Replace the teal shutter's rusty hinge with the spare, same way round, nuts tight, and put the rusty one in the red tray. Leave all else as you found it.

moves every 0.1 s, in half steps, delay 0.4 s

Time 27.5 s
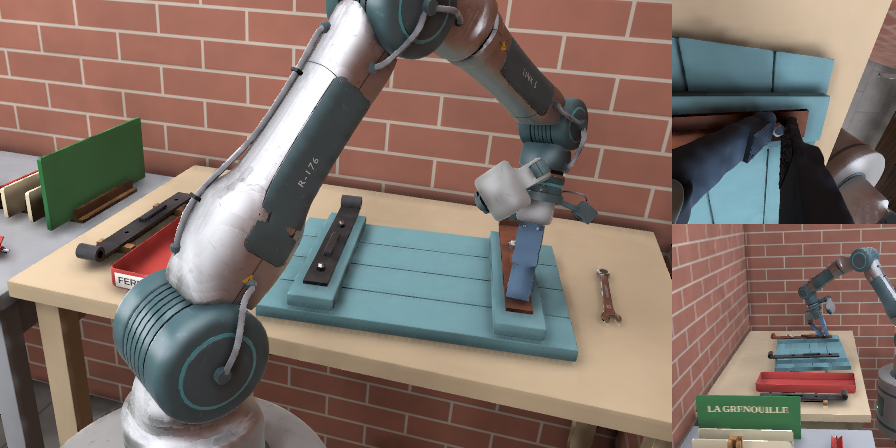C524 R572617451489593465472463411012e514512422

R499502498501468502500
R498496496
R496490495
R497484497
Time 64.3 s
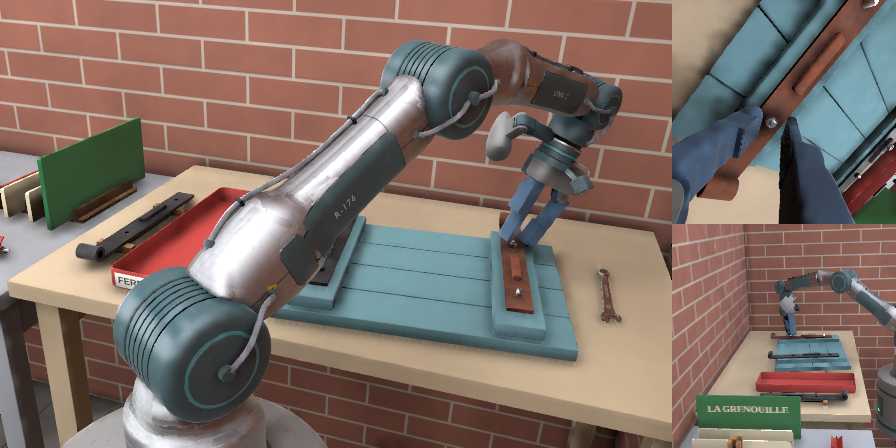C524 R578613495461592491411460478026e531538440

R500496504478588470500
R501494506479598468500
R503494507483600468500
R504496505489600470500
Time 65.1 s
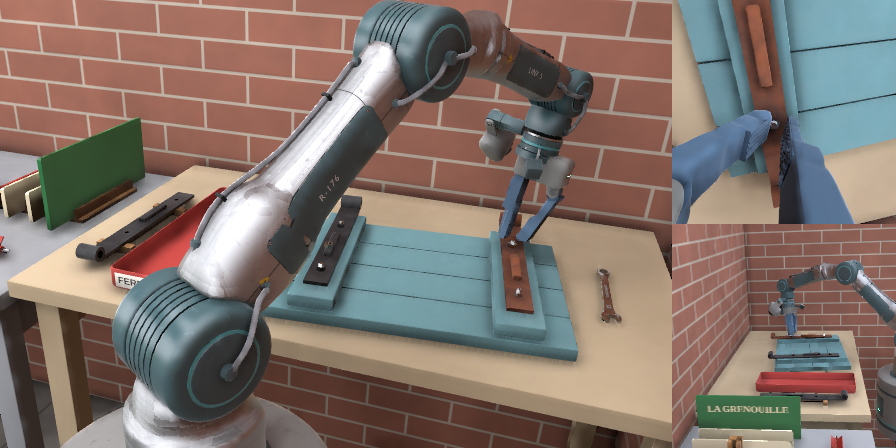C524 R579613497484599496426490566016e522526437

R506496499512596477500
R507496497516594477500
R506496495519592478500
R505500496521590479500
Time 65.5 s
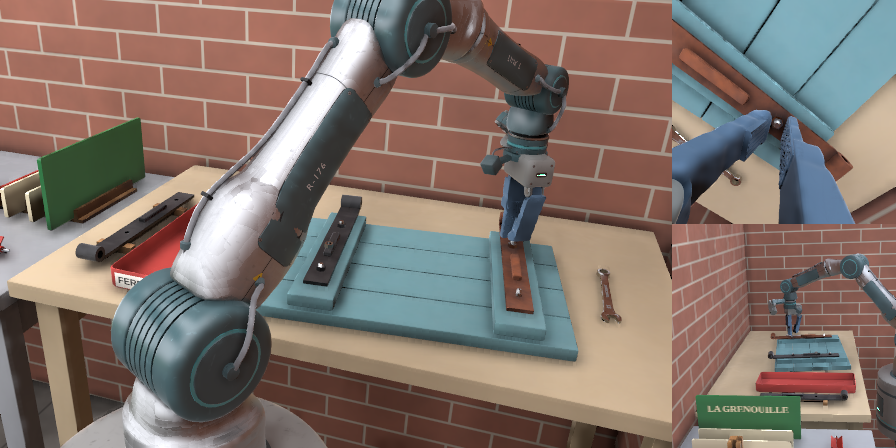C524 R580613498503600501488500599016e515519433

R505504496525586482500
R504504494528582483500
R504502494528576485500
R500500496523562488500
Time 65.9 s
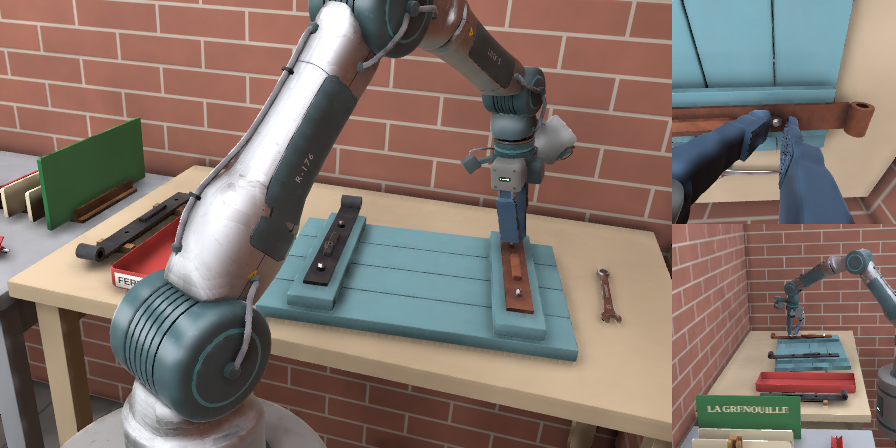C524 R582613497520598505553485584016e509513430

R498500496518544492500
R498502496511522495500
R498508496
R497508497
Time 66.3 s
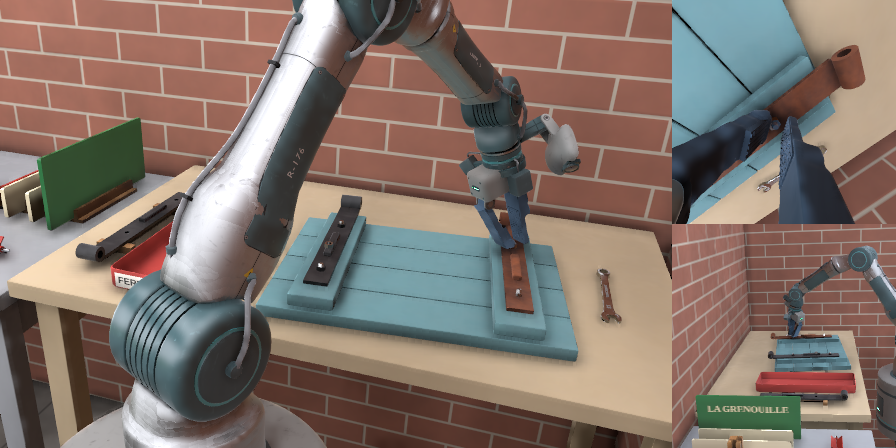C524 R583615497535593509586465537016e505510428

R495508498498500501494
R496510500
R497512499
hold
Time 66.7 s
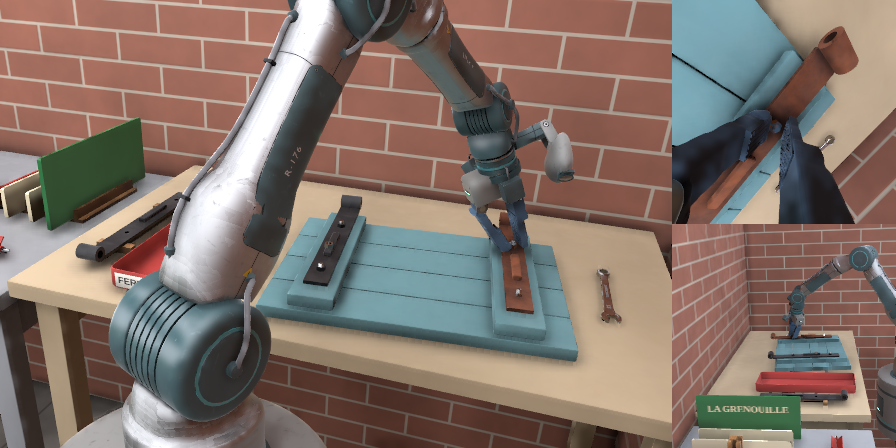C524 R583616496539592510589460522016e504509427

hold
hold
hold
R498508501502486499500
R498508501502472499500
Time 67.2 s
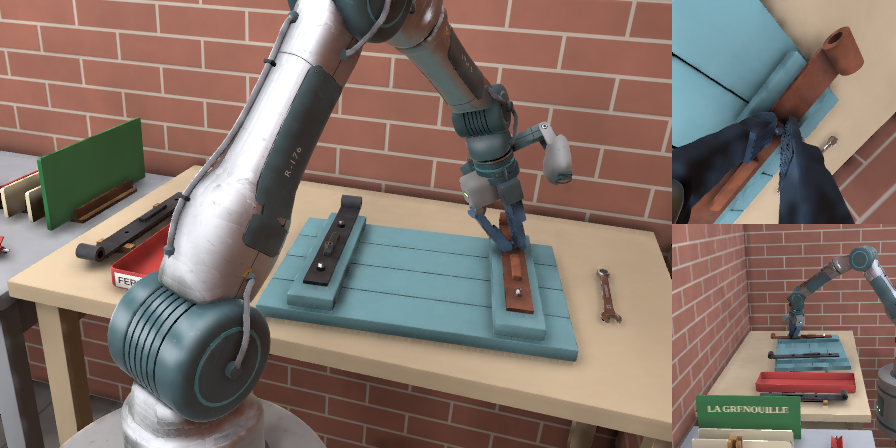C524 R583617496538592509589461522011e504509428

R498508501500458500500
R498510501499448498500
R498508501499444498500
R497508499500446500500
R497508499500446500500
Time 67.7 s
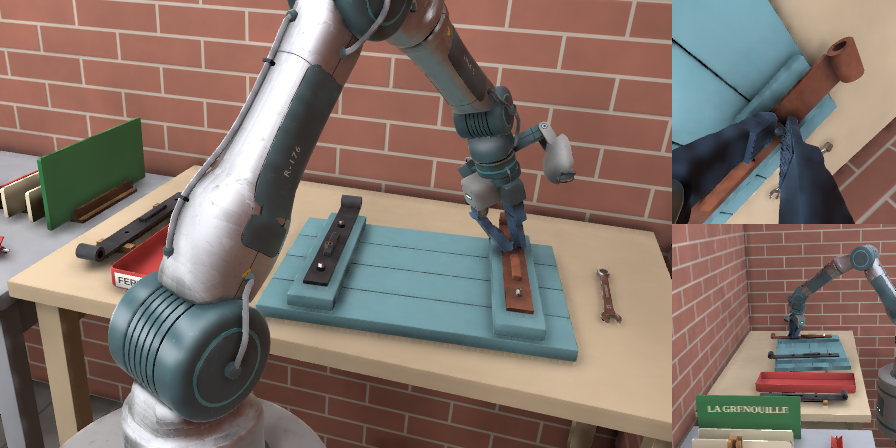C524 R583617497537592514586461533011e504509427

R497508499502446499500
R497508499502446499500
R497508499502442499500
R497508499501436497500
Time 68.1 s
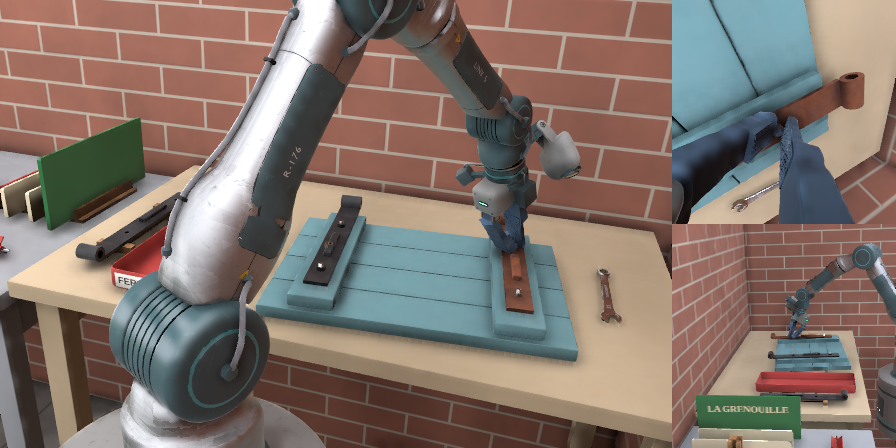C524 R582617497528592527567461563011e505508423

R496508500502430499500
R496508500500422500500
R496508500500414500500
R493508499502406499500
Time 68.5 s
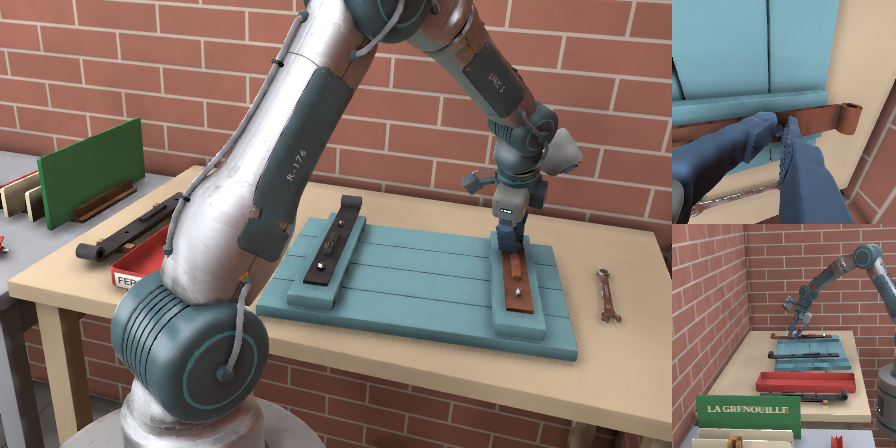C524 R581617498516592536537461584011e508508421

R493508499503400501500
R492508497503398501500
R494508496503398501500
R494508496503398501500
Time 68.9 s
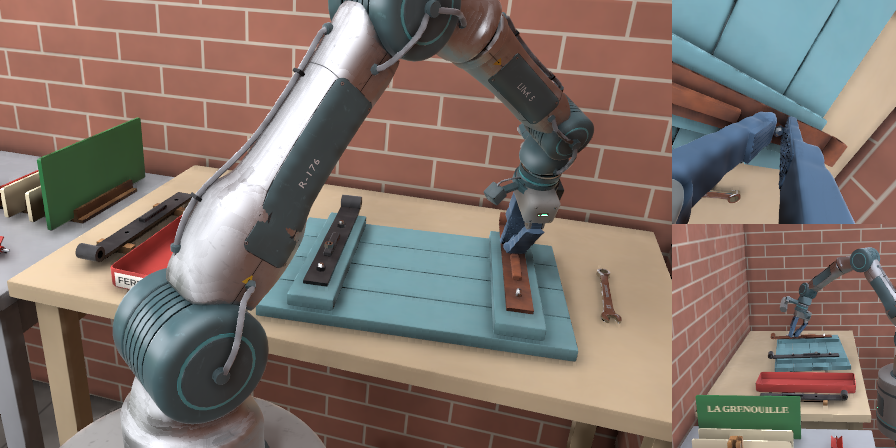C524 R580617498494592538486461591011e515512422

R496508495503400501500
R495508494502400499500
R497506493502398499500
R499506492502398499500
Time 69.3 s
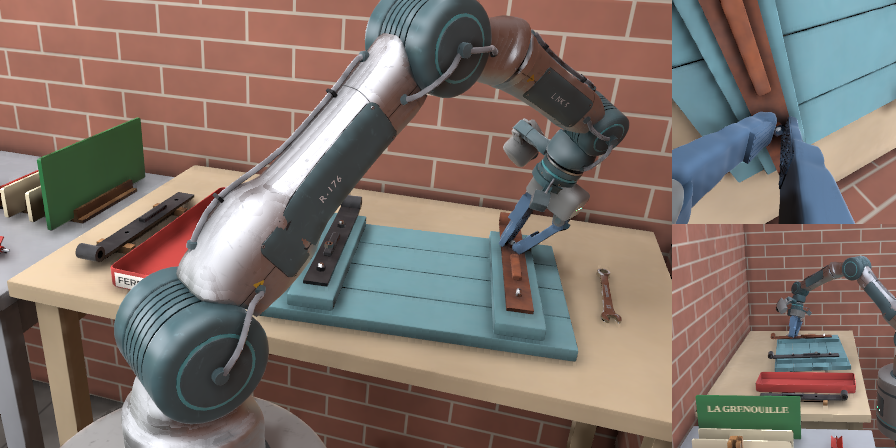C524 R579617497469592524429461559011e525522427

R500506491502398499500
R501508493501400502500
R502506495501400502500
R504508494500398500500
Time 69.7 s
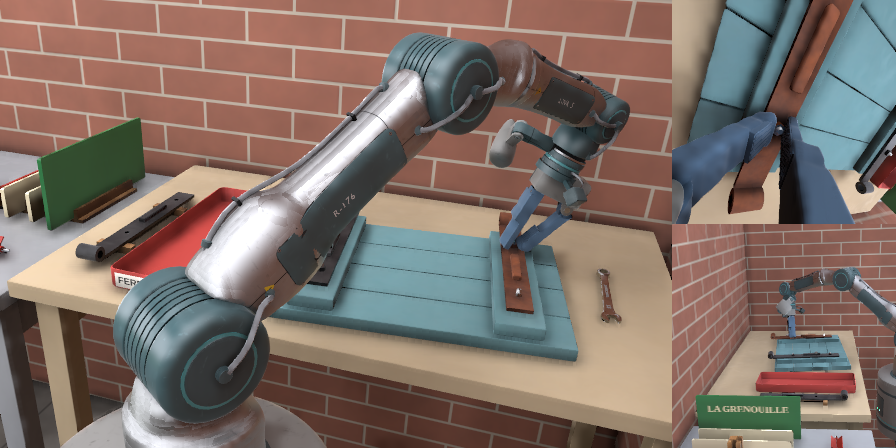C524 R578617495461592498408461497011e531535437

R505508496500398500500
R505508496501398502500
R504508498501398502500
R504508500500398500500
